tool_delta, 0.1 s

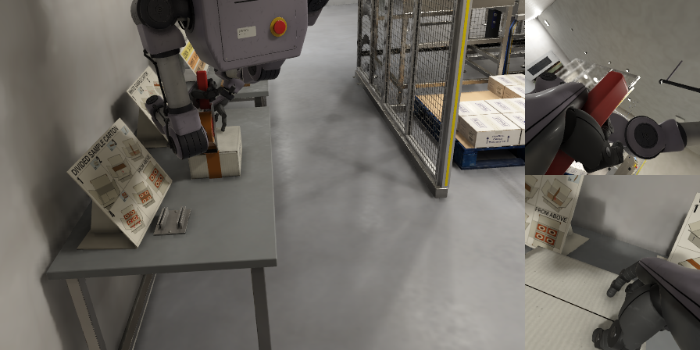R -244 697 1784, 3 92 -38, -100 3 -1, 31, tips 18 15 124, 23 79 125, 5 44 73, -11 40 65, -27 38 59. L -177 455 1567, 98 -16 -10, -2 43 -90, 0, tips 14 -33 121, 20 -32 78, 5 -34 76, -10 -27 73, -25 -28 69. Base. Camera 814, -3 46 89, 100 7 0

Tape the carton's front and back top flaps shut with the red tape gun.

R509496485500500500505t496496500i500502501m500500500r500500499l500500500 L499498499500502501500t499499499i500499497m500500492r500500494l500500494 B500500500
